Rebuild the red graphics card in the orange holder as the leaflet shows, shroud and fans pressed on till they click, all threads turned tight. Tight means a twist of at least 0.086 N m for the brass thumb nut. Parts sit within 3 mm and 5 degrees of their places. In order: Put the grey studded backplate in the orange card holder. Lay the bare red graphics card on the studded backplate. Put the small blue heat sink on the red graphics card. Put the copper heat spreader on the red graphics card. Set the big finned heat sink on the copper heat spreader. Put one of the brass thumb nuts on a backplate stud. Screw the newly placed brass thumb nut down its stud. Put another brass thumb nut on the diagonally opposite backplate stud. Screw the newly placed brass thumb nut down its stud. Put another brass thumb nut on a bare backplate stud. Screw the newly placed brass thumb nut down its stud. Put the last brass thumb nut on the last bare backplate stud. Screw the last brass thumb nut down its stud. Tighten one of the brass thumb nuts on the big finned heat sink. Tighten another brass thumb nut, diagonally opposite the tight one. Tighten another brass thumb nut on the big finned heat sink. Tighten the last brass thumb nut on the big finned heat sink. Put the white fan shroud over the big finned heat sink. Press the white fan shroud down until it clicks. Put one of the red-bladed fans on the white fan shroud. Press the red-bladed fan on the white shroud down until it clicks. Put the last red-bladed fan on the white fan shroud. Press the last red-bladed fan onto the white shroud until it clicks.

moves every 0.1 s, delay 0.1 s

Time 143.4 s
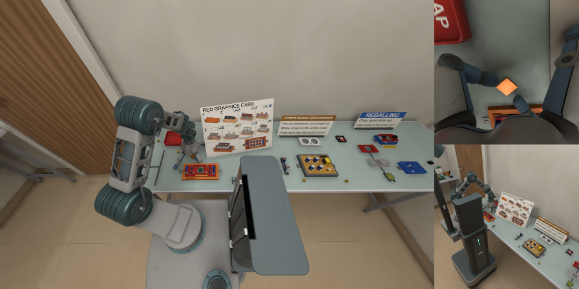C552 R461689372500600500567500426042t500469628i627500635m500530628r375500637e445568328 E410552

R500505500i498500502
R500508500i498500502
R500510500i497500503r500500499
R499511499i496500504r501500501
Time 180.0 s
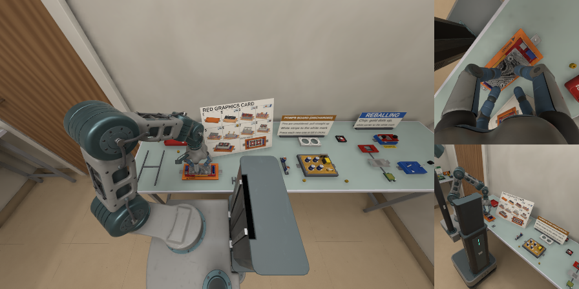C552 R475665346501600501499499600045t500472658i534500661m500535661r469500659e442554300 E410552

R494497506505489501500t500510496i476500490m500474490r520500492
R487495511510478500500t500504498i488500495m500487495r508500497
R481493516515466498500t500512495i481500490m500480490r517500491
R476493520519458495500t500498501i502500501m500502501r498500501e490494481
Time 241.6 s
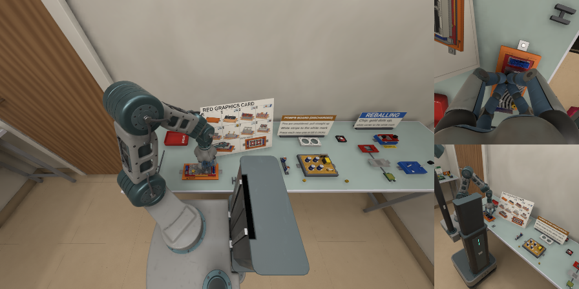C552 R484672351500600500450500413009t500486656i513500656m500514656r486500656e452553316 E410552

R500501501500485500500t500499500i500500501m500500499r500500499
R500500500500471500500t500498500i502500500m500502500r498500500
R500499500500456500500
R500498500500445500500
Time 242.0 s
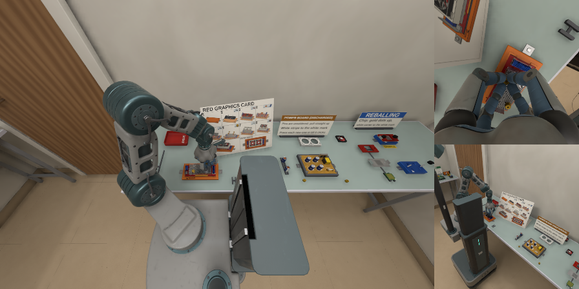C552 R484672351500600500478500403012t500484656i515500657m500515656r485500656e452553316 E410552

R500499500500441500500
R500500500500439500500t500499500i502500500m500501500r499500500
R500500500500439500500t500498501i502500501m500502501r498500501
R500500500501439500500i503500501m500503501
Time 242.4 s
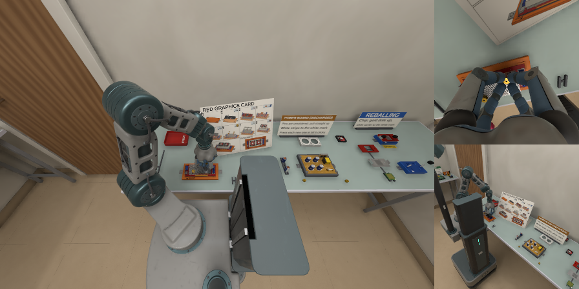C552 R484672351500600500559500419014t500483656i516500656m500516656r484500656e452553316 E410552

R500500500501439500500r498500501
R500500500500439500500
R500500500500439500500t500499500
R500500500500439500500r499500500
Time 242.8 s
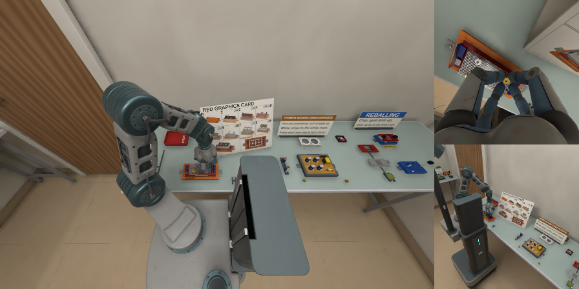C552 R484672351500600500600500494018t500482657i518500657m500518657r482500657e452553315 E410552

R500500500500440500500
R500500500500440500500
R500500500500439500500
R500500500500439500500
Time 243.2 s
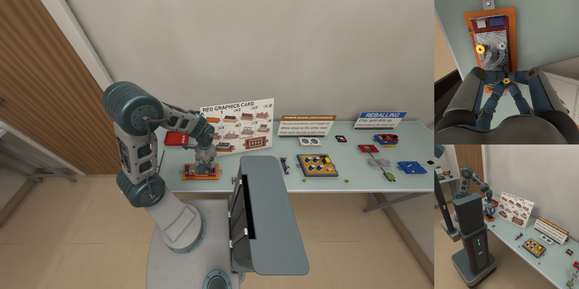C552 R484672351500600500569500572019t500481657i518500657m500518657r481500657e452553315 E410552

R500500500500439500500e498503497
R500500500500439500500
R500499499500439500500
R500500500500439500500
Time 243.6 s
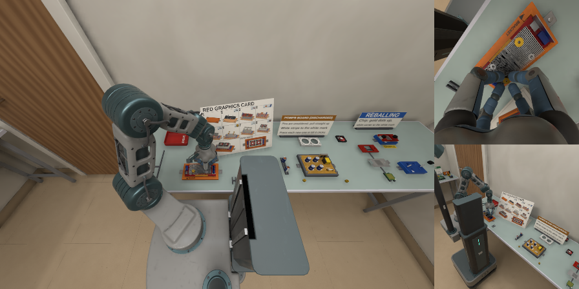C552 R484672351499600500488500599019t500481657i518500657m500518657r481500657e452554315 E410552

R500500500501439500500
R500500500501439499500
R500500500500439499500
R500500500500439500500
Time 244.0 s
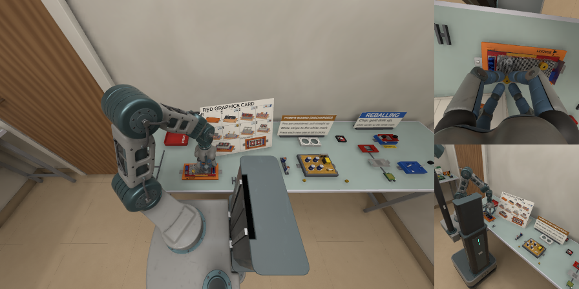C552 R484672351500600500416500554019t500481657i518500657m500518657r481500657e451554314 E410552

R500501500500440500500
R500501500500440500500
R500501500500439500500
R500501500501452500500
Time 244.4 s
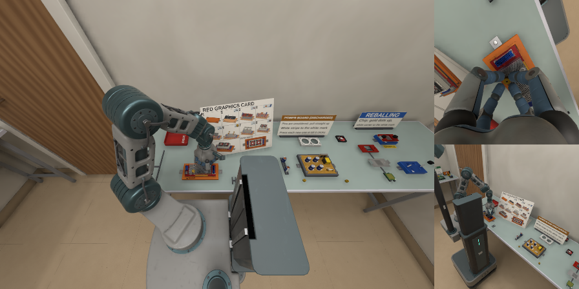C552 R484672351499600500405499470019t500481657i518500657m500518657r481500657e452554314 E410552

R500501500501475500500
hold
hold
hold
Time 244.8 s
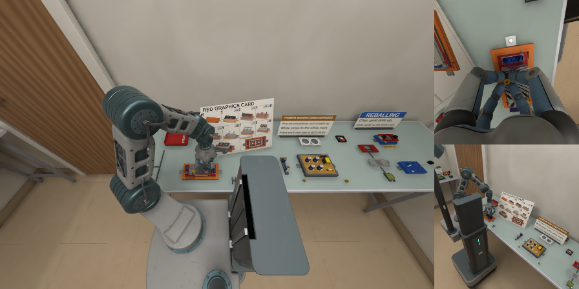C552 R484673351499600500420500440019t500481657i518500657m500518657r481500657e452555314 E410552

R500499500500502500500t500504500i496500500m500496500r504500500
Rt500502499i496500498m500496498r503500498
R500500500500503500500t500504500i497500500m500497500r504500500
R500500500500507500500t500501500i497500499m500496499r503500499
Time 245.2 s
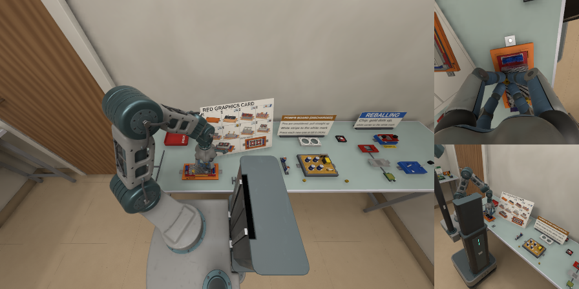C552 R484672351499600500419500442014t500484657i516500657m500516657r484500656e452555314 E410552

R500500500500520500500t500504498i493500497m500492496r506500497
R500500500500534500500m500493496
R500500500500547500500m500494497r505500498
R500500500499554500500t500501500i496500498m500496498r503500499
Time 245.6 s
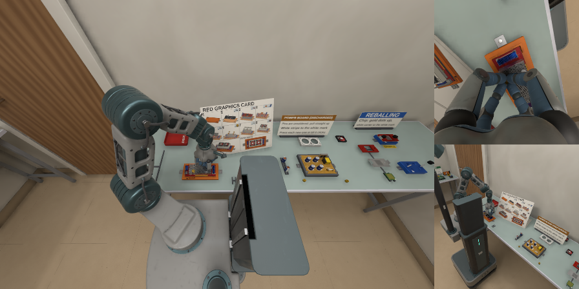C552 R484672351499600500403500474008t500487655i513500656m500513656r487500655e452554314 E410552

R500501500499558500500
R500501500500559500500
R501501500500559500500
R501501500500559500500
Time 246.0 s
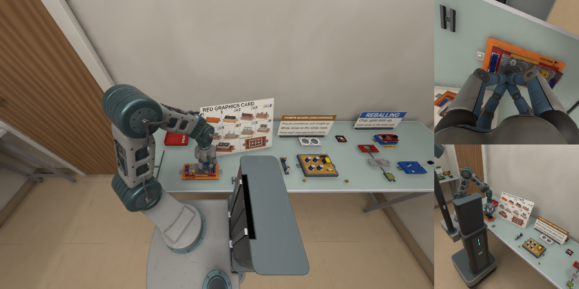C552 R484672351500600500416500554008t500487656i513500656m500513656r487500655e451554315 E410552

R500501500499560500500
R500501500500560500500
R500501500500559501500
R501501500500559501500t500501499
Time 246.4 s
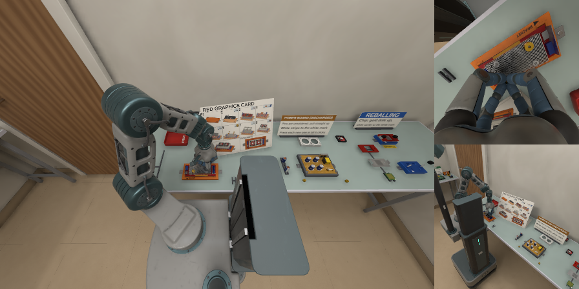C552 R484672351500600500486500599008t500486656i513500656m500513655r487500655e452554315 E410552

R501501500500559500500
R500501500500559500500
R500501500500559500500m500498499
R500501500500559500500
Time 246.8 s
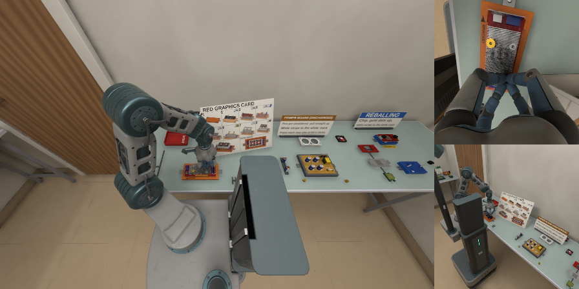C552 R484672351500600500565500576007t500486655i513500655m500513655r487500655e452553315 E410552

R500501500500559500500
R500501500500560500500
R500501500500560501500
R500501500500555501500
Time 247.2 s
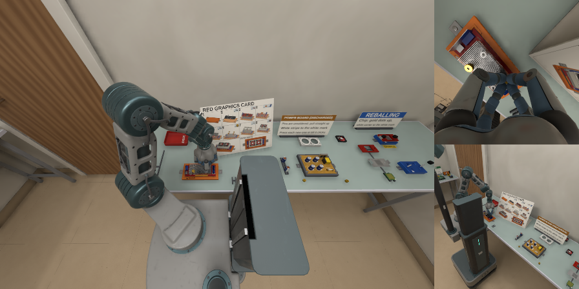C552 R484672351500600500600500501007t500486655i512500655m500513655r487500655e452553315 E410552

R500501500500535500500m500497499
R500501500500514500500m500496499
hold
hold
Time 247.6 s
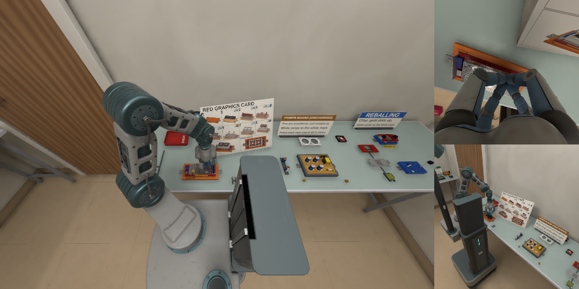C552 R484672351500600500591500459006t500487655i512500655m500512655r488500655e452553316 E410552

Rm500498499
Ri499500500m500500499r501500500
Rt500499500i501500500m500501500r499500500
Rt500496500i504500500m500504500r497500500
Rt500494500i506500500m500505500r494500500
Rt500492501i509500501m500510501r491500501
Rt500494502i507500502r491500502
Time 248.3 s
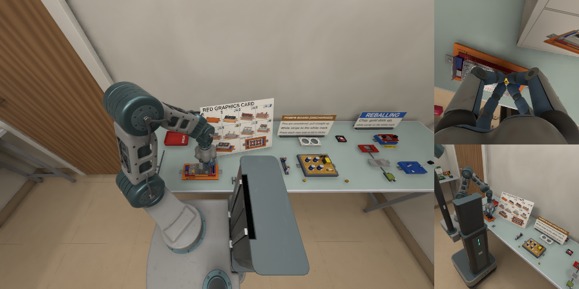C552 R484672351500600500591500460015t500482655i516500655m500516655r484500655e452553316 E410552

Ri505500502m500506502r494500502
Ri503500501
Ri502500501
R500499500t500499500
R500494500
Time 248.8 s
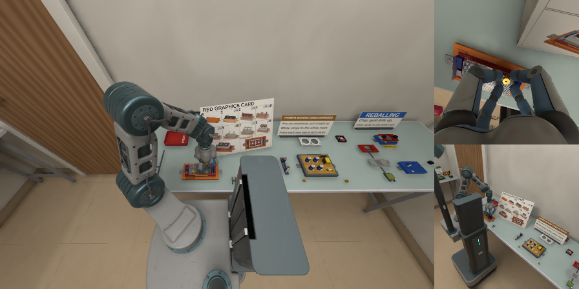C552 R484672351500600500592500460027t500477657i523500657m500523657r477500657e452553316 E410552

R500489500
R500487500
R500488500
hold
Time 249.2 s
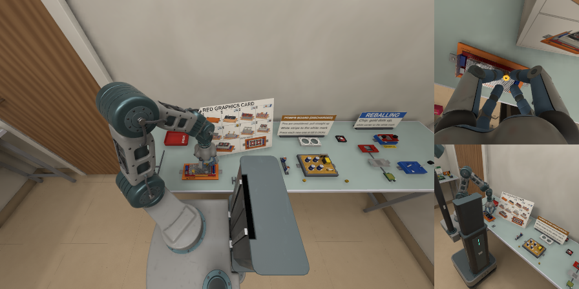C552 R484668351500600500592500460028t500476657i523500658m500523658r477500657e450552313 E410552

R500498500
hold
hold
R500492500
R502485499501500499500
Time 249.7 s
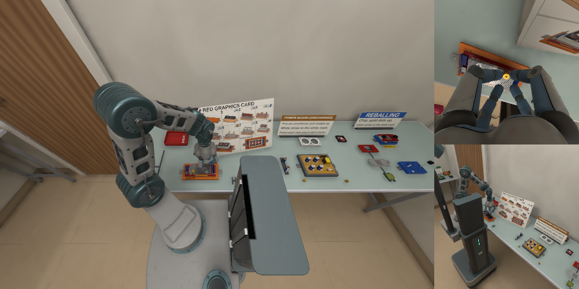C552 R484667351500600500592501460028t500476657i523500658m500523658r477500657e449552312 E410552

R513484495508500496500
R525488490516500493500
R533494488521500491500
R534499488521500491500e500499482
